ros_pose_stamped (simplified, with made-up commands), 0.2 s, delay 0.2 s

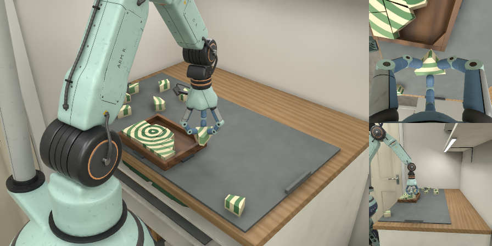R 418 84 970, -1 -5 -100, 94 -33 1, 33, tips 0 -26 133, 20 12 133, -22 12 133. Base. Camera -275 -591 1592, 58 63 -52, 73 -69 -3
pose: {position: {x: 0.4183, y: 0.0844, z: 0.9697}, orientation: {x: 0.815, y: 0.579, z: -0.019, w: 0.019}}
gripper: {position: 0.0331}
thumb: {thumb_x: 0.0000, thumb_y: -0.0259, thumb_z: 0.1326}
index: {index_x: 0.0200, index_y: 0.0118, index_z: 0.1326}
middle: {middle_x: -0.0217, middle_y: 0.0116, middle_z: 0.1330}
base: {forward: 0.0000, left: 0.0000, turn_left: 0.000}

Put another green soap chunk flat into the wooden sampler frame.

pose: {position: {x: 0.3693, y: 0.1256, z: 0.9604}, orientation: {x: 0.904, y: 0.427, z: -0.023, w: 0.008}}
gripper: {position: 0.0183}
thumb: {thumb_x: 0.0000, thumb_y: -0.0184, thumb_z: 0.1286}
index: {index_x: 0.0109, index_y: 0.0066, index_z: 0.1272}
middle: {middle_x: -0.0110, middle_y: 0.0061, middle_z: 0.1265}
base: {forward: 0.0000, left: 0.0002, turn_left: 0.000}
